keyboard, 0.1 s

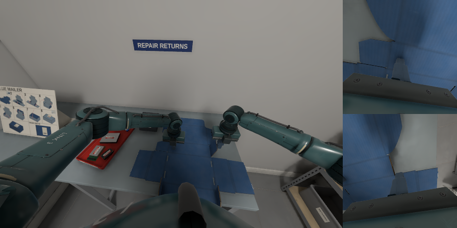R 245 501 343, 0 100 0, 99 0 -13, 0. L 14 564 377, 1 100 1, 99 -1 -14, 0. Base. Head 7 40. Camera 579, 0 64 76, 100 0 0

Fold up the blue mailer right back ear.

R> a15 f6 w2
